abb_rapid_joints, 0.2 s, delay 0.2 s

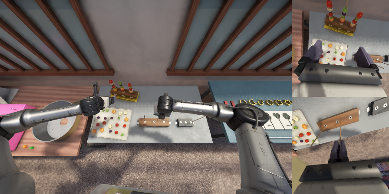R joints 68 29 -95 113 65 -83 86, 407 -70 312, 1 0 -100, 0 -100 0, 3. L joints 61 65 -90 129 25 -66 -100, 463 287 366, 63 1 -78, 2 -100 0, 94. Torso joints 552. Base. Head 6 64. Camera 221 6 940, 43 4 -90, 10 -99 0
T_ROB_R: MoveAbsJ [67.5,29.1,-95.2,112.7,65.2,-83.2,86.3], vmax, fine, tool0;
T_ROB_R: g_MoveTo 3.0;
T_ROB_L: MoveAbsJ [61.4,65.4,-89.8,128.9,24.9,-66.3,-100.2], vmax, fine, tool0;
T_ROB_L: g_MoveTo 94.0;
Set_torso [552.3];
Set_base [0.0,0.0,0.0];
Set_head [5.8,64.3];

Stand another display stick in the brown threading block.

T_ROB_R: MoveAbsJ [66.8,26.0,-95.1,110.6,64.9,-83.5,87.2], vmax, fine, tool0;
T_ROB_R: g_MoveTo 0.0;
Set_base [0.0,-0.1,0.0];
Set_head [5.9,64.3];
